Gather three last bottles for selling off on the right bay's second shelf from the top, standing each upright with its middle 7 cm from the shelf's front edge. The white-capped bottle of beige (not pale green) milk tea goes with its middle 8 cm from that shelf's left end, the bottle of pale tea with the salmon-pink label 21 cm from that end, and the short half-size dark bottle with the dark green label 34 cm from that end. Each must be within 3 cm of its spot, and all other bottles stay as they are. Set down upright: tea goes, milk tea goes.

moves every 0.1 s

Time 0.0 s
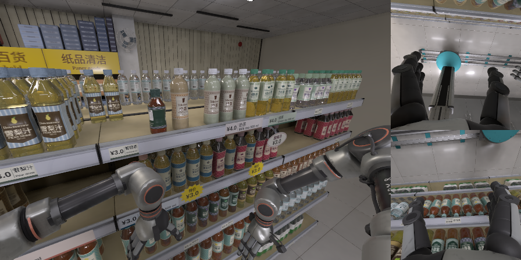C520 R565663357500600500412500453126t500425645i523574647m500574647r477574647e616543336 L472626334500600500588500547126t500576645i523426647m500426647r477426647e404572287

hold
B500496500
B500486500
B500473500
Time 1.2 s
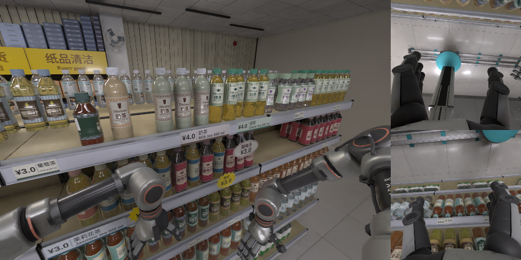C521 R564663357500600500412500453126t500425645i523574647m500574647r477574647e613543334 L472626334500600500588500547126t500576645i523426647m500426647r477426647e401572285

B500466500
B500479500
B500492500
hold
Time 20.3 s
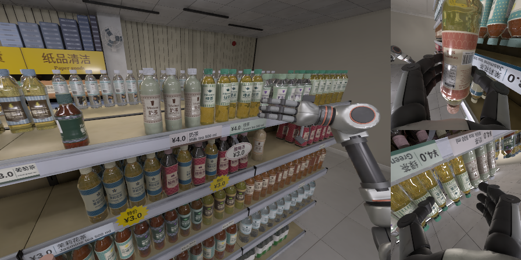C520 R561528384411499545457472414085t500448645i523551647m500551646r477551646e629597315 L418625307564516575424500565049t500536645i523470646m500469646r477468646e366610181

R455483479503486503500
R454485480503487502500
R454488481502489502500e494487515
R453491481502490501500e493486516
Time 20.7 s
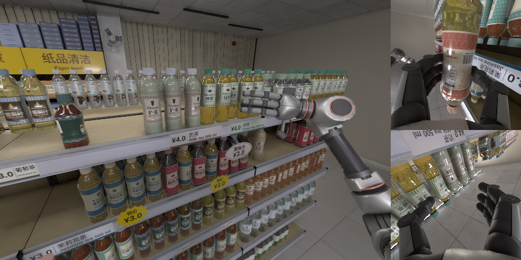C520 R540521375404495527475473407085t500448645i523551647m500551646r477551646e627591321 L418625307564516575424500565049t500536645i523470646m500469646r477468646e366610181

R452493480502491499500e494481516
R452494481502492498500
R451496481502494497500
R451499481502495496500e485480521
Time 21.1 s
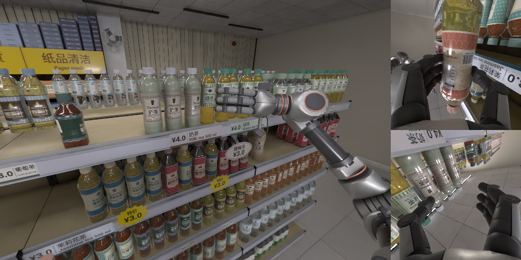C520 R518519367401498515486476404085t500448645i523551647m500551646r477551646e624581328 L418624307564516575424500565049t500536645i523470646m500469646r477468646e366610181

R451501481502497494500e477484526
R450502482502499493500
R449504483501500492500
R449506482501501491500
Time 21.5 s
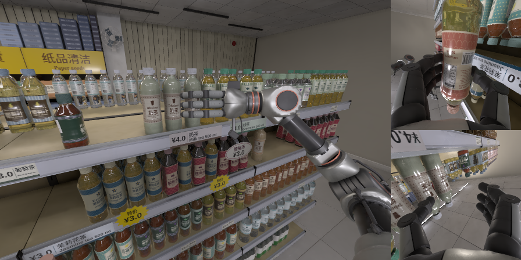C520 R496520358401508512486480403085t500448645i523551647m500551646r477551646e613574339 L418625307564516575424500565049t500536645i523470646m500469646r477468646e366610181

R450507482501503490500
R450508483502504490500
R449509484502505490500
R449510486502507491500
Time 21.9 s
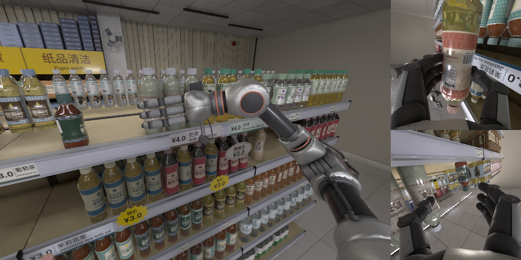C520 R474524351404522518479485404085t500448645i523551647m500551646r477551646e594564351 L418624307564516575424500565049t500536645i523470646m500469646r477468647e366610181

R449510487503508491500
R448511487504509491500
R448511489504510492500
R451511491505510494500
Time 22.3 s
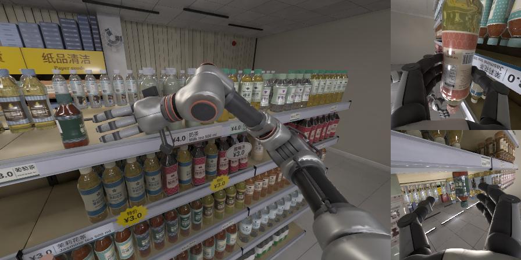C520 R452530346410532531465493406085t500448645i523551647m500551646r477551646e570553357 L418625307564516575424500565049t500536645i523470646m500469646r477468647e366610181

R461509493505509496500
R473506496504507498500
R487503499502504499500
R497500500
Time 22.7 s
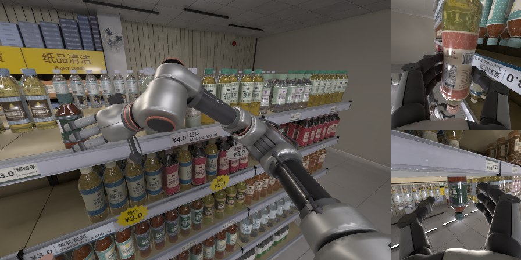C520 R439533344415534541456500410085t500448645i523551647m500551646r477551646e556548357 L418625307564516575424500565049t500536645i523470646m500469646r477468647e367610181

hold
hold
R490500504t500505500i500498500m500497500r500497500
R479500508t500507500i500495500m500495500r500494500
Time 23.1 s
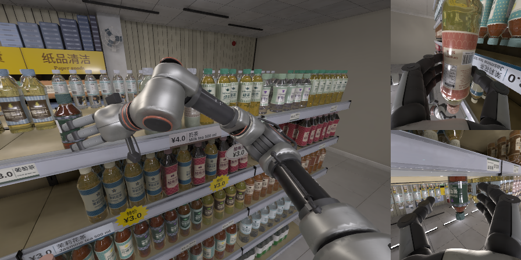C520 R437533345416534541456500410084t500448645i523551647m500550646r477550646e553548357 L418624307564516575424500565049t500536645i523470646m500469646r477468646e366610181

R473500511t500506500m500495500
R472500513t500503500i500495500m500495500r500494500
R474500512i500495500m500495500r500495500e481497497
R478500511t500501500i500495500m500495500r500495500
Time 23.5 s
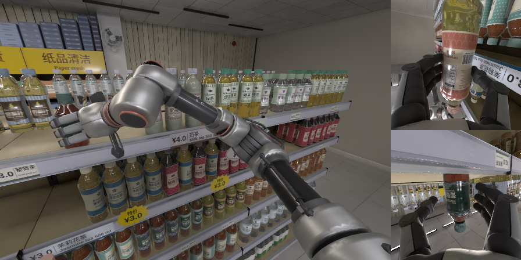C520 R426533350416535541456500410073t500453645i523545647m500544646r477543646e545548356 L418625307564516575424500565049t500536645i523470646m500469646r477468647e367610181

R482499509t500502500i500495500m500495500r500495500
R484499508t500503500i500495500m500495500r500495500
R490500505t500505500i500495500m500495500r500499500
Rt500505500i500495500m500495500r500501500
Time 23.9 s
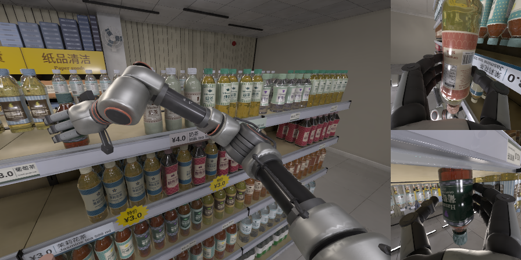C520 R419533354416534541456500410066t500455645i523539647m500539646r477539646e540548355 L418624307564516575424500565049t500536645i523470646m500469646r477468647e366610181

Rt500505500i500495500m500501500
Rt500505500i500495500m500502500
Rt500505500i500500499m500502500
Rt500505500i500501500
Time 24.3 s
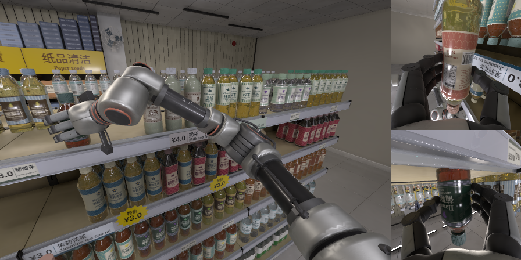C520 R419533354416534541456500410061t500461645i523536647m500539647r477541646e539548355 L418624307564516575424500565049t500536645i523470646m500469646r477468647e366610181

Rt500501500i500499500
Rt500508499i500494500m500495500r500495500
Rt500517496i500489498m500490499r500490499
Rt500524494i500486498m500487499r500487499
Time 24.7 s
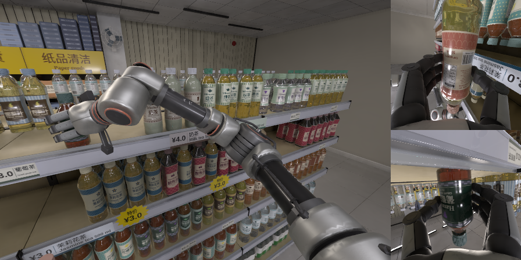C520 R419533354416534541456500410054t500465644i523536647m500537646r477535646e540548355 L418624307564516575424500565049t500536645i523470646m500469646r477468647e366610181

Rm500489498
Rt500524494i500483497m500486498r500490499
R500498499i500482497
R501488499m500486498
R503478498
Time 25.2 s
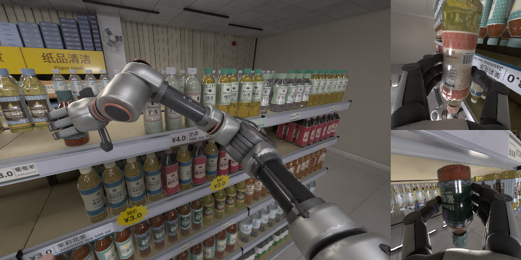C521 R419530354416534541456500410052t500466644i523535647m500536646r477533646e539547354 L418624307564516575424500565049t500536645i523470646m500469646r477468647e367610181

R514477492
R527481485
R537487481
R542494480
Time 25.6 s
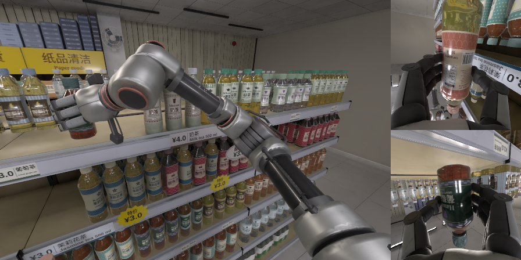C520 R431523348415534541456500410052t500466644i523535647m500536646r477533646e545543355 L418624307564516575424500565049t500536645i523470646m500469646r477468647e367610181

R544497479500499500500e534497503
R544498477500497500500e536498502
R544499475500493499500e536503501
R543500476500490499500e538508500
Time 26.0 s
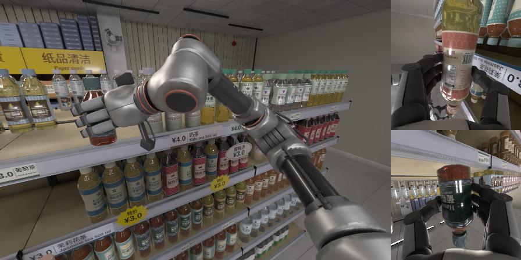C520 R450523338413534535463500407052t500466644i523535647m500536646r477533646e561543356 L418625307564516575424500565049t500536645i523470646m500469646r477468647e367610181

R536499481500491500500
R526499486500493500500
R512500492
R502500497
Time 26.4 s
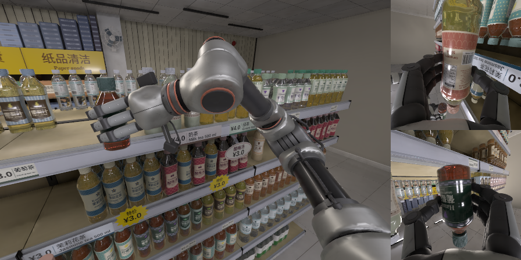C520 R459523332410534528470500405052t500466644i523535647m500536646r477533646e570546355 L418624307564516575424500565049t500536645i523470646m500469646r477468647e366610181

hold
hold
hold
B500497500
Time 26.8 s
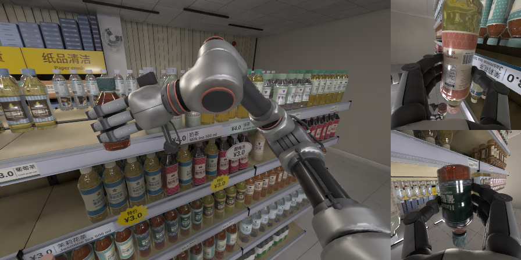C520 R459523333410534528470500405052t500466644i523535647m500536646r477533646e571546356 L418624307564516575424500565049t500536645i523470646m500469646r477468647e366610181

B500492500
B500487500
B500481500
B500476500
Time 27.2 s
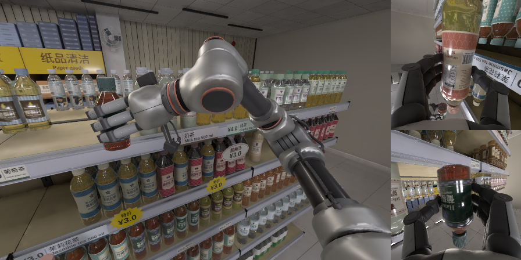C520 R459523333410534528470500405052t500466644i523535647m500536646r477533646e570546355 L418625307564516575424500565049t500536645i523470646m500469646r477468646e366610181

B499471500
B499466499
R503499499 B501461499
B501456500
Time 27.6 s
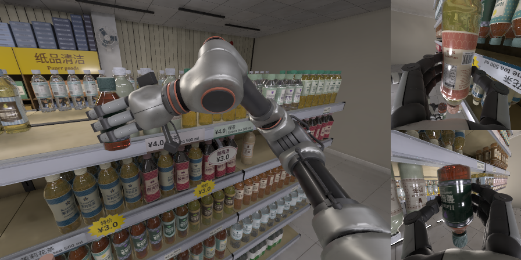C520 R459523333410534528470501405052t500466644i523535647m500536646r477533646e569546355 L418624308564516575424500565049t500536645i523470646m500469646r477468647e365610180

B499452500
B499448500
B500445499
B500441499
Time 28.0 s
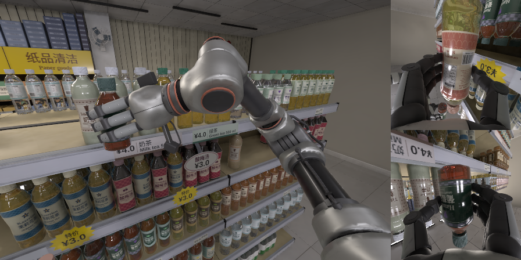C520 R459523333410534528470500405052t500466644i523535647m500536646r477533646e568546354 L418624307564516575424500565049t500536645i523470646m500469646r477468647e364610180

B500438500
B500435500
B500433499
B500431499
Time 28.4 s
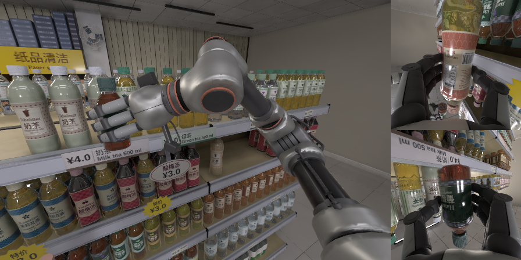C520 R459523333410534528470500405052t500466644i523535647m500536646r477533646e568546354 L418624307564516575424500565049t500536645i523470646m500469646r477468647e363610179

B500429500
B500428500
B500428499
B501427499
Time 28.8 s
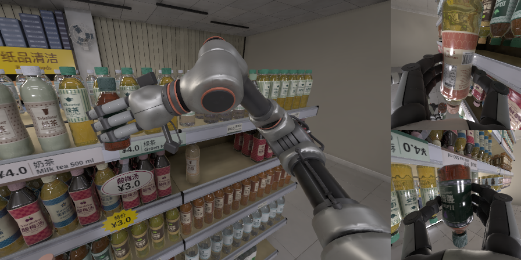C520 R459523333410534528470500405052t500466644i523535647m500536646r477533646e567546354 L418624307564516575424500565049t500536645i523470646m500469646r477468647e363610179

B501427500
B500427500
B500428499
B500429499
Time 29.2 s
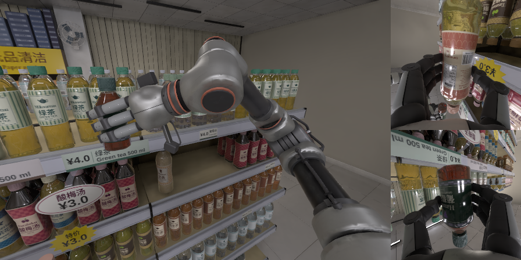C520 R459523333410534528470500405052t500466644i523535647m500536646r477533646e567546354 L418624307564516575424500565049t500536645i523470646m500469646r477468647e363610179

B500431500
B501433500
B501435499
B500438499
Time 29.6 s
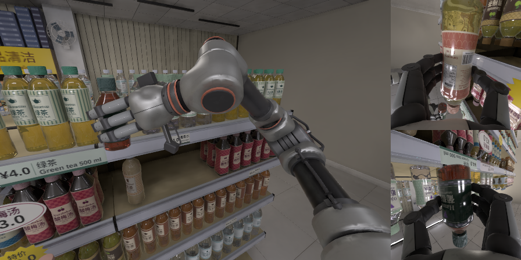C521 R459523333410534528470500405052t500466644i523535647m500536646r477533646e568546354 L418624307564516575424500565049t500536645i523470646m500469646r477468647e363610179

B500442500
B500445500
B500448500
B501452499
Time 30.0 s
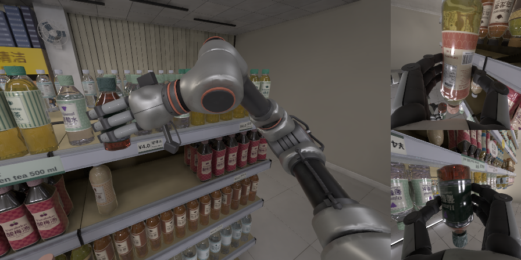C520 R459523333410534528470500405052t500466644i523535647m500536646r477533646e568546354 L418624307564516575424500565049t500536645i523470646m500469646r477468647e364610180

B501457499
B500462500
B500467500
B500471500
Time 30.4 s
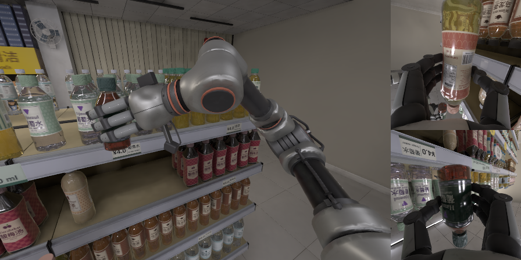C521 R459523333410534528470500404052t500466644i523535647m500536646r477533646e569546354 L418624307564516575424500565049t500536645i523470646m500469646r477468647e365610180

B500476500
B500482500
B500487500
B500492500
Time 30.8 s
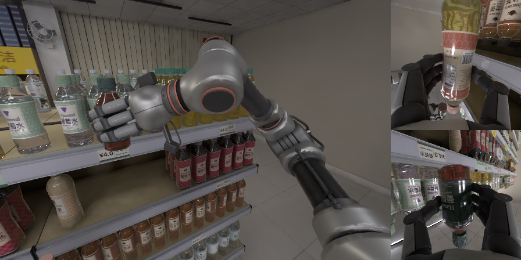C521 R459523333410534528470500405052t500466644i523535647m500536646r477533646e570546355 L418624307564516575424500565049t500536645i523470646m500469646r477468647e365610180

hold
hold
hold
hold
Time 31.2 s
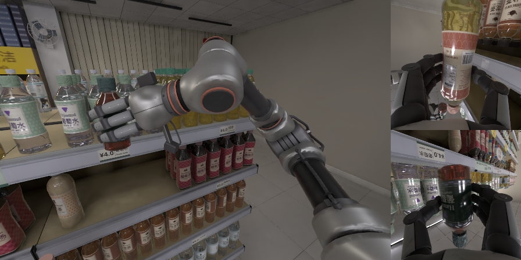C520 R459523333410534528470500405052t500466644i523535647m500536646r477533646e571546356 L418624307564516575424500565049t500536645i523470646m500469646r477468647e367610181

hold
hold
hold
hold
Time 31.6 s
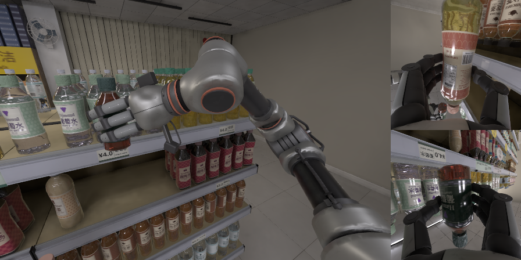C520 R459523333410534528470500405052t500466644i523535647m500536646r477533646e571546355 L418624307564516575424500565049t500536645i523470646m500469646r477468647e366610181

hold
hold
R506504503500497500500 L508498503500493500500
R513510507500494500500 L516497507500486500500
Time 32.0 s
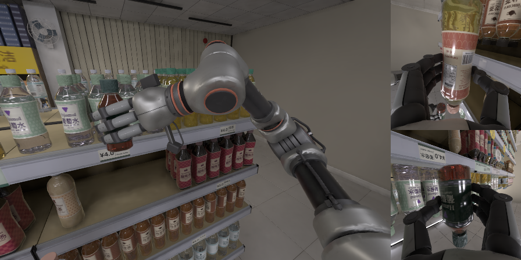C520 R461524334410534525473500404052t500466644i523535647m500536646r477533646e573547356 L420624309558516580419500559049t500536645i523470646m500469646r477468647e367610181

R521516511500492500500 L521495508500483500500
R526520514500490500500 L522494508500483500500
R526524515500490501500 L521494509500482500500
R524527515500492501500 L520494509500482500500
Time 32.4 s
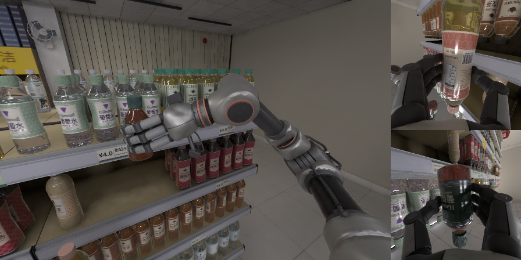C520 R470534339407534513487500401052t500466644i523535647m500536646r477533646e587561353 L428622313535516592406500535049t500536645i523470646m500469646r477468647e365610185

R522529514500495500500 L519493509500482500500
R521530512500497500500 L519492509499482500500
R521531510 L519490510498482500500
R521532511 L520487511496482499500
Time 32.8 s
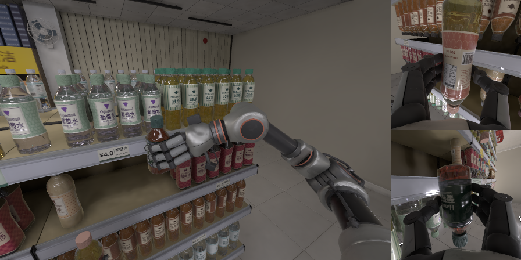C520 R480548345406534509491500400052t500466644i523535647m500536646r477533646e602572346 L436619318508518598400501508049t500536645i523470646m500469646r477468647e369618201

R521533511500502499500 L519482513494483499500
R520532511500503499500 L517476514493484498500
R519532511500504500500 L515470515490486497500
R519532510500505500500 L513465516488488496500
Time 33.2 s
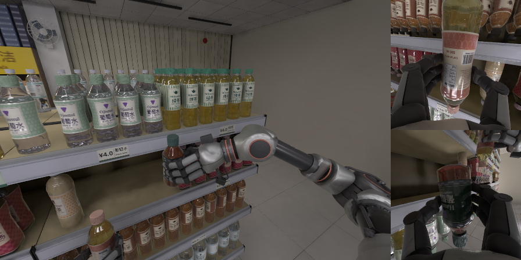C520 R488563350407534514486500401052t500466644i523535647m500536646r477533646e616577336 L442608324488531594401504486049t500536645i523470647m500469646r477468647e383629227

R520532509500506500500 L511461517487489495500
R520532509500506500500 L508460519486490494500
R520532510500507499500 L500466526486493495500
R519532510500507499500 L492474533488495495500
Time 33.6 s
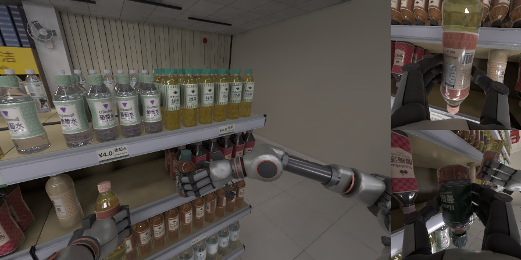C520 R496577355409534523476500403052t500466644i523535647m500536646r477533646e628573325 L443594334480551584404507472049t500536645i523470647m500469647r477468647e397623256

R517531509500507500500 L485483535491497495500
R516528507500507500500 L482488534494499496500
R512521505500506499500 L484483527497500498500
R509514503500504499500 L488477520501500500500
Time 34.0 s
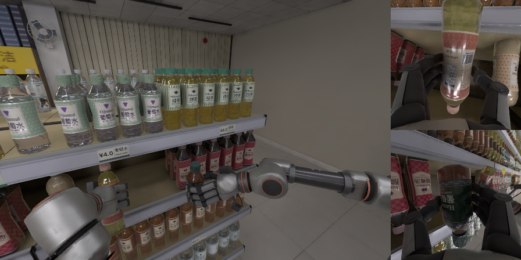C520 R503588358411534531467501406052t500466644i523535647m500536646r477533646e635567318 L437588347481559579405509470049t500536645i523470647m500469647r477468647e399615266

L489481519507500503500
R502501500 L489489520512500506500
L488498520515500508500
L488504519517500508500
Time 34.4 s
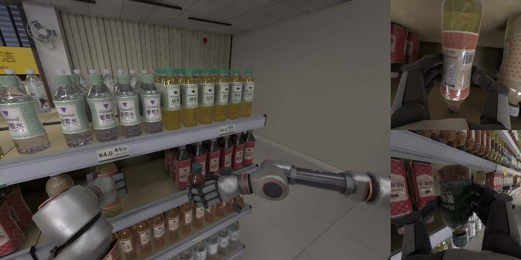C520 R504590359412534532466501406052t500466644i523535647m500536646r477533646e635567317 L432584357476542587404505471049t500536645i523470647m500469647r477468647e395612265

L489507518517500509500
L491507517517500509500
L493509513514500507500
L495512509510501505500
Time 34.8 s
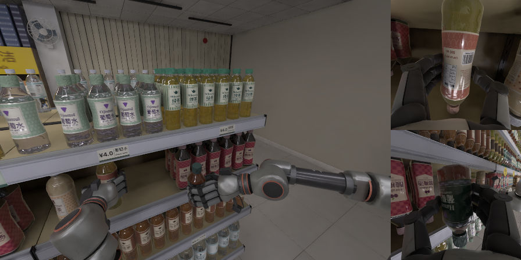C520 R504589359412534532466501406052t500466644i523535647m500536646r477533646e635567317 L428588364472519594404501471049t500536645i523470647m500469647r477468647e392617258

L497513505506501503500
L499511501
L500506498
L501501498
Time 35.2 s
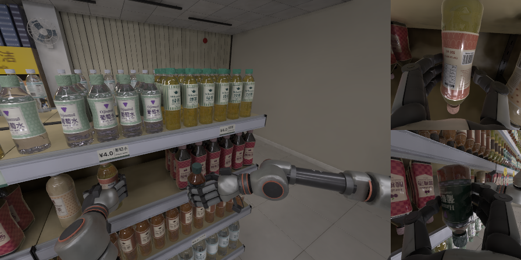C520 R504589359412534532466501406052t500466644i523535647m500536646r477533646e635567318 L427592365472515595404500472049t500536645i523470647m500469647r477468647e392620254

R501499499
hold
L500501500t500481496i500510498m500510498r500510499
L500502500t500494499i500503500m500503500r500503500
R498500499 L500503500t500501500i500499500m500499500r500499500
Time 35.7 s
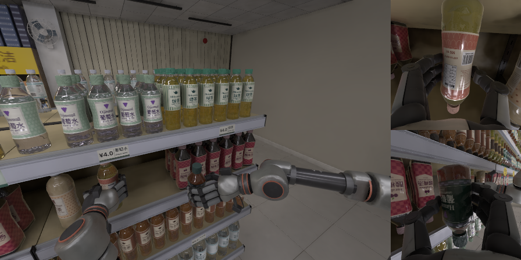C520 R504589359412534532466501406052t500466644i523535647m500536646r477533646e635567318 L427592365472515595404500472051t500537645i523469647m500469647r477468647e392621254

R488502498500502500500 Lt500501500i500499500m500499500r500499500
R475503497500504500500 Lt500501500i500498500m500498500r500498500
R462504498500507500500t500522495i500482496r500491498e465540533 Lt500501500i500498500m500498500r500498500
R453506499500509500500e450549539 Lt500504500i500493500m500493500r500494500
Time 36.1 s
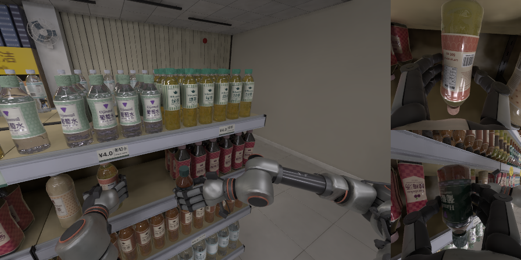C520 R491591358414534538459501409052t500465645i523535647m500535646r477532646e626578326 L427592365472515595404500472055t500539645i523467647m500466647r477465647e392621254

R450504503500510500500e439551538 Lt500511500i500487500m500488500r500489500
R453503507500510500500e436545531 Lt500515500i500483500m500484500r500484500
R459502516500509500500e443532523 Lt500511500
R466503523500508500500e452521517 L501499497t500506500
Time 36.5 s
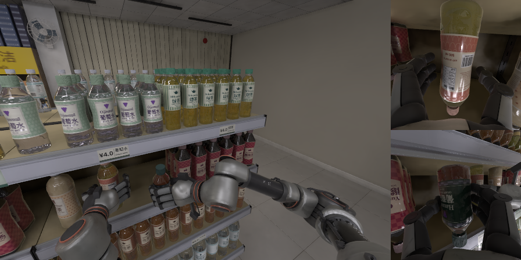C520 R472593363420533550447500415052t500465645i523534647m500535646r477532646e601597340 L427593365472516595404500472083t500552645i523450647m500451647r477450647e392621254

R471503528500507499500e459514513 L504499488e496500497
R473502531500507499500e463510511 L507498478
R474502531500507500500e465507509 L509497468
R475503528500506500500e469506507 L511499460
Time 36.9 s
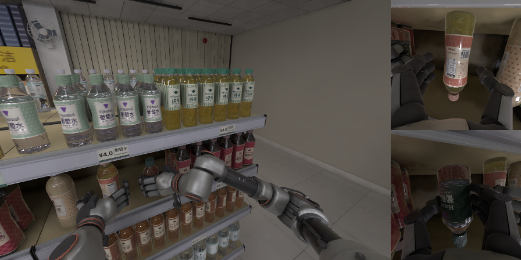C520 R459594377426534558438500421052t500465645i523534647m500535646r477532646e584602345 L430592354472516595404500472085t500553645i523449647m500450647r477449647e391622251

R483509519500504500500 L511500456
R491515510 L509502456500501500500
R498517504500501499500 L500507458500504500500
R501514501 L487512461500507500500
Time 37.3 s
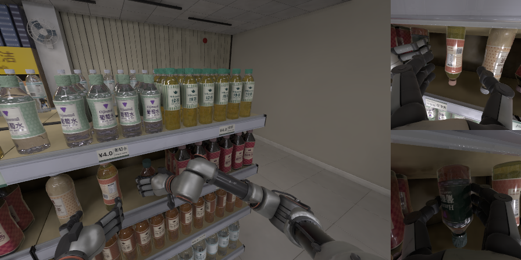C521 R456600381428534560436500423052t500465645i523534647m500535646r477532646e577605344 L432594335477516596403500476085t500553645i523449647m500450647r477449647e387627240

R500509499 L473518466500510500500
L464522471500512500500
L461523474500513500500e457468421
L464522477500513500500e465462427
